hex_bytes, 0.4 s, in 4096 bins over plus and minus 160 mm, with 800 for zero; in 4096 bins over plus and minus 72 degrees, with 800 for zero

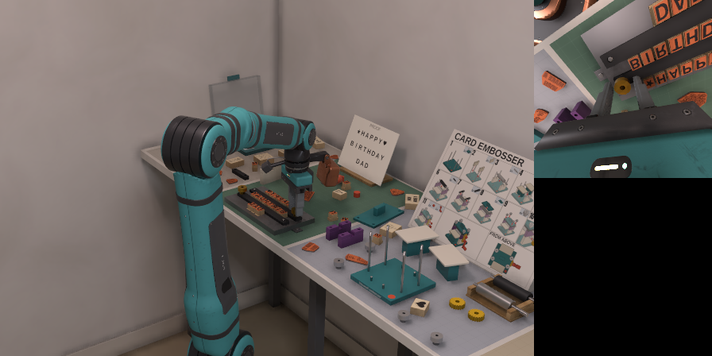R 86 1056 2121, 0 100 0, -37 0 93, 36. Camera 1904, 0 41 91, 100 0 0

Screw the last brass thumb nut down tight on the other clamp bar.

7FD7FC7FF8078022FEAB6
